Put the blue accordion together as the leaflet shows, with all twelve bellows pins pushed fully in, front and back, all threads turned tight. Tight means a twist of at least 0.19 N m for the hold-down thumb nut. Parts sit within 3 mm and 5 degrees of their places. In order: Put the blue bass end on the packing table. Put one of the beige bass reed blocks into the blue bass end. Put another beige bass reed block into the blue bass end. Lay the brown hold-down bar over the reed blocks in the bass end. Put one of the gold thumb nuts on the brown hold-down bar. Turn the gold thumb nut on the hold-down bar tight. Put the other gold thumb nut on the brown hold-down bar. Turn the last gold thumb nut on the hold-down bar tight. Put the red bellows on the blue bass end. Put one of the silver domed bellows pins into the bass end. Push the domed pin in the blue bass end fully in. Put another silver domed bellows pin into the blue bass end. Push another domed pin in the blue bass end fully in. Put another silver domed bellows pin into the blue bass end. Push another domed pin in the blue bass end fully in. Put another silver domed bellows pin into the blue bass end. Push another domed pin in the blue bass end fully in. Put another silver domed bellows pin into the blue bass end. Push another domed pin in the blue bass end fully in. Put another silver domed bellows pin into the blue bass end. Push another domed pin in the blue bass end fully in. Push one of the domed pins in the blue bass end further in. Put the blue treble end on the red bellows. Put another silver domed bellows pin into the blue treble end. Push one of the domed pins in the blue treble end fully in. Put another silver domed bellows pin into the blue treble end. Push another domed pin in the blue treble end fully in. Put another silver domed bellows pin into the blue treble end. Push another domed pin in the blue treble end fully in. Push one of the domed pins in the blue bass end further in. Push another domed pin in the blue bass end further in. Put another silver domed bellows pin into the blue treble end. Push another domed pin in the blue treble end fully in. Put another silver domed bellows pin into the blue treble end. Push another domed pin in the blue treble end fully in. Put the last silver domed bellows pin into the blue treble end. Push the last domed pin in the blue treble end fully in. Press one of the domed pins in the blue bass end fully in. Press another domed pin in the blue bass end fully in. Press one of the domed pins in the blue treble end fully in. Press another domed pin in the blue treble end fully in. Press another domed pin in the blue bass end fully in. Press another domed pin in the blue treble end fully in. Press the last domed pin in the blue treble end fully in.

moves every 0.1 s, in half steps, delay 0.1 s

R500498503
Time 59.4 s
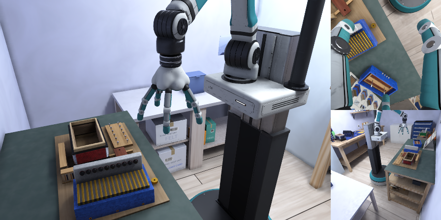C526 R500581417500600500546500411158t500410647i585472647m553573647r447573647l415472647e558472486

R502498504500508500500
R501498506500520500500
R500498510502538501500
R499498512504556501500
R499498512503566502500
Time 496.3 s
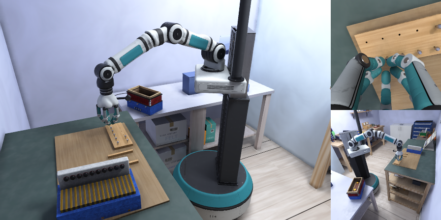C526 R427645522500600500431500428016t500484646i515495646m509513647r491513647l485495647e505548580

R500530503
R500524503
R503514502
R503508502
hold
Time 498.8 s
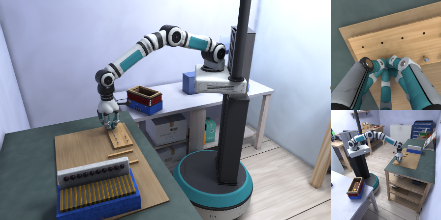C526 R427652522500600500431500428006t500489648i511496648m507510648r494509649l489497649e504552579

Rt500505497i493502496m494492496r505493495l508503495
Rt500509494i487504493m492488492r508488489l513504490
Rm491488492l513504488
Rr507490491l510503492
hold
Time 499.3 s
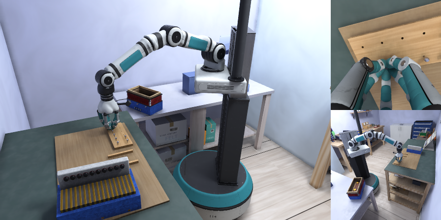C526 R427652522500600500431500428003t500490647i510496646m506508647r495507647l492497647e504552579

Ri488504493r507491493l509504494
hold
Rt500509495i487505493m491488492
R500492503m492487491
R500482503t500510494i486505491m491486490r508490492l511504493
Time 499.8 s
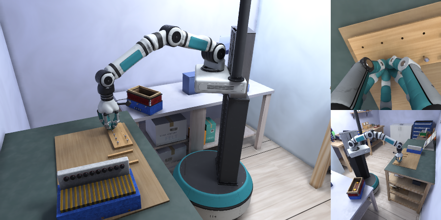C526 R427652522500600500431500428003t500491646i510497646m506509647r495508648l491497647e504552579

R500464503t500511494i484505490m490485489r510488491l512505492
R502446504t500510494i486505491m491486490r508490492l511504493
R501440513500504497500t500508495i488504493m492488491r507492494l508503495
R498446528499508494500m492487491
R487466560496518488500
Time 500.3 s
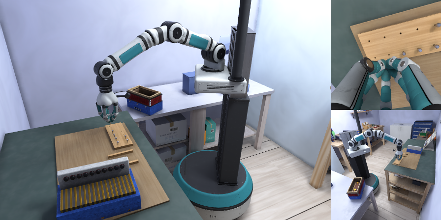C526 R426640525502600499428501430003t500491646i509497646m505509647r494508648l491498647e505546582

R481494599491532479500
R479516630488542472500t499509495i487505492m492486490l509503495
R482526642485546470500
R487526646483550468500
R491524648480554469500
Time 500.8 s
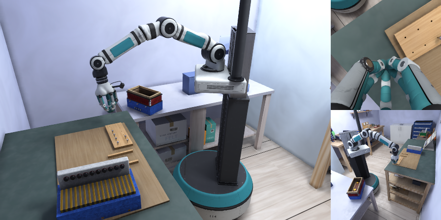C526 R423642553521597486411512456003t500491646i509497646m505508647r494508648l491498647e498543596

R496522647478556469500
R502518646478558469500
R506514644476558471500
R507512642472560473500
R511510640471560475500
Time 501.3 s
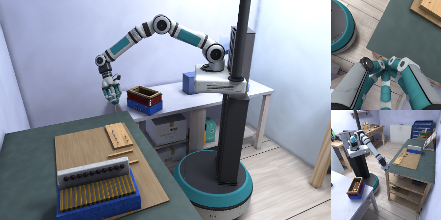C526 R423648591529583452406534501003t500491646i509497646m505508647r494508648l491498647e492543622

R513508637472560478500
R515506634471560479500t499509495
R515504634469562481500t499509495
R520502634470562484500t499509495
R523502634470562486500t499509495
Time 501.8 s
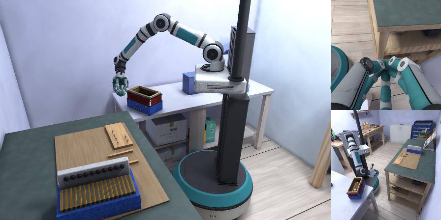C526 R426649630502558419430559540003t500491646i509497646m505508647r494508648l491498647e496544655

R526504636470562486500t499509495
R530504637469562488500t499509495
R536504636470562491500t499509495
R540506634471562492500t499509495
R538506615475552494500t499509495
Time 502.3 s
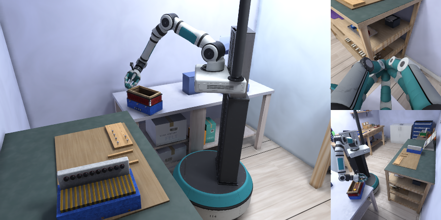C526 R432650662462538415460576552003t500491646i509497646m505508647r494508648l491498647e505546675

R531504584482538497500t498510495m491486490r508492494
R519502546490522497500t498510495
R507500517497510498500t498509495m492487491
Rt498509495
Rt498509495
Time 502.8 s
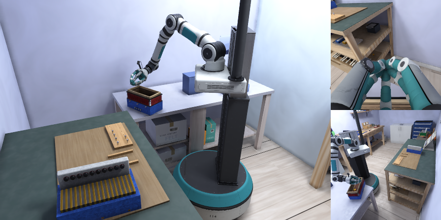C526 R437651678443530424476583550003t500491647i509497646m505509647r494508648l490498647e513548686

Rt498509494m492486490
Rt498509494
Rt498509494
R502498497t498509495
Rt498509495
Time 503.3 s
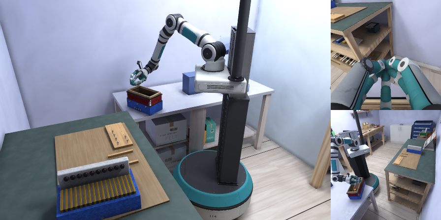C526 R437651678443530423476583550003t500491646i509497646m505509647r494508648l490498647e513548686

R502498497t498508495
Rt498509495
Rt498509495
R501498498t498509495 B499500500
Rt498509495 B494496500
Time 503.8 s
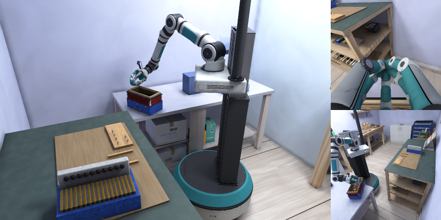C526 R437651678443530423476583550003t500491646i509497646m505509647r494508648l490498647e513547685

Rt498509495 B484490500
Rt498509495 B473483500
Rt498509495 B463477500
Rt498509495 B455472500
R502498501499500502500t498509495 B449469500
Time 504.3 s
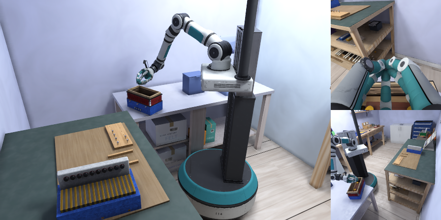C526 R454650685443530423476583550003t500491646i509497646m505509647r494508648l490498647e530547693

Rt498509495 B447468500
Rt498509495 B447468500
Rt498509495 B450469500
Rt498509495 B455472500
Rt498509495 B462477500
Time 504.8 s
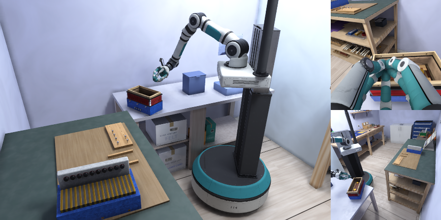C526 R483650699443529423475583550003t500491646i509497646m505509647r494508648l490498647e558548706

Rt498509495i487504492 B472483500
Rt498509495 B483490500
Rt498509495
Rt498509495
Rt498509495
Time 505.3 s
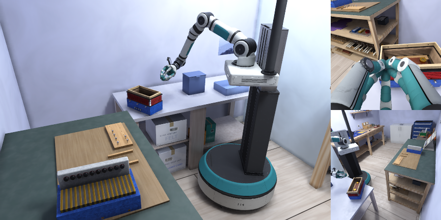C526 R491650702443529423475583550003t500491646i509497646m505509647r494508648l490498647e567548710

Rt498509495
Rt498509495
Rt498509495
Rt498509495
Rt498509495
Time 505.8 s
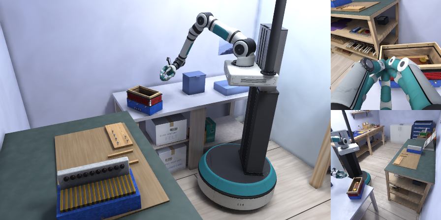C526 R491650703443529423475583550003t500491647i509497646m505509647r494508648l490498647e567548710

Rt498509495
Rt498509495
Rt498509495
R502512501t498509495
R503530507t498509495
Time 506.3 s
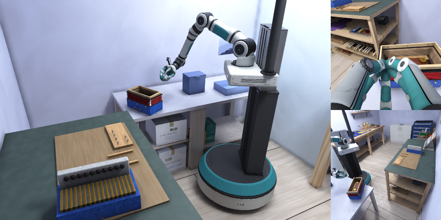C526 R491651703443529423475583550003t500491647i509497646m505509647r494508648l490498647e567549711

R505562513t498509495
R508592520t498509495
R512612518t498509495
R516616512t498509494m491486490
R510600497t498510494i486505491m490485489r509490493l511503494
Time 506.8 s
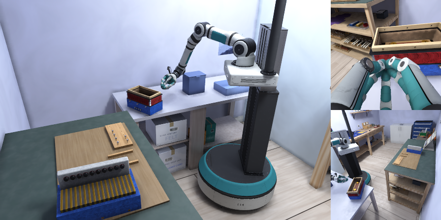C526 R493676707443529423475583549003t500491646i509497646m505509647r494508648l490498647e564570717

R500578483t498511493i484505489m489484488r510490492l512504493
R491548474t498511493
R489524475t498508495i488504492m492486490r508492493l510503494
R491506481t498508496r508492494
Rt498508496
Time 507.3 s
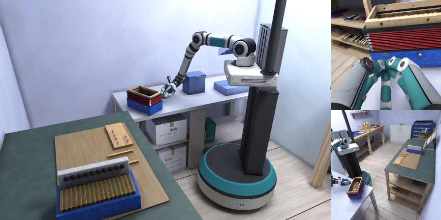C526 R491688702443529423475583550003t500491646i509497646m505509647r494508648l490498647e561581716

R501498498t498508496
Rt498509495m492487491
Rt498508495i489504493r507493494l508502495
R497502493498504503500t499507496i490503494m493489493r506494495l507502496
R496506485495508507500t499506496i491503495m494490493
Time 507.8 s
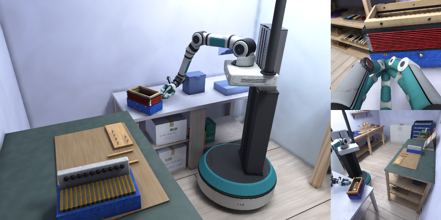C526 R491688702442528424475583550004t500491646i509497646m505509647r494508648l490498647e561581716

R495510479493508507500t499506497i492502496m495490494r506495496l506502497
R494510481493508507500t499505497i493502496m495491494r505495496
R493508483494506505500t499505497
R492502487t499505497m496492495r505494496
R494500491499502502500t499505497i493502496
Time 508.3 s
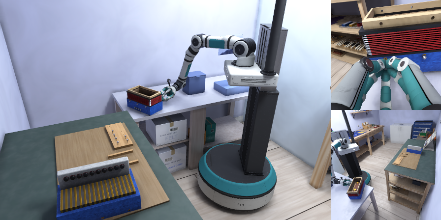C526 R488691697436521426474584547004t500490646i509497646m505509647r494508648l490497647e560585714

R497500493t499505497r505495496
R499500494t499505498i494502497
R497498493t499505498
R497500493t499505497i493503496
R496500492t499506497m495492495
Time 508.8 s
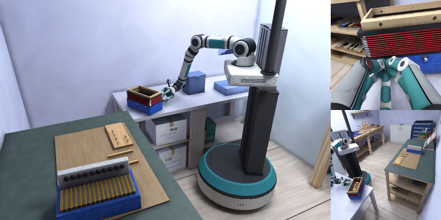C526 R488691696436521426474584547004t500490647i509496646m505508647r494508647l490497647e559585714

Rt499507496i491503495m494491494r505494496l507502496
Rt499507496
Rt499507496i491503495
Rt499507496
Rt499507497
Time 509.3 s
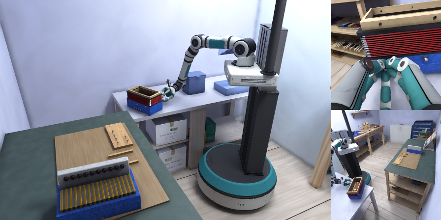C526 R488691696436521426474584547003t500490646i509497646m505508646r494508647l490497647e559586713

R501498496
R503498500
R502496501
R499496502t499506496i492502495m496491495r506495496
R498498499t499505497i494502497m497493496r505496497l506502497
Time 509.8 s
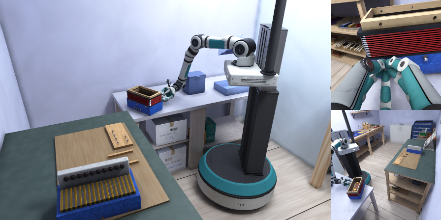C526 R488691697436521426474584547004t500490647i509497646m505508647r493508647l490497647e559585714

R498500496t499505497r505495497
R497500493t499505497i493502496m496493496
R496500492t499506496m495492495r506494496l507502496
Rt499507496i491503495m495491494l508502496
Rt499507496
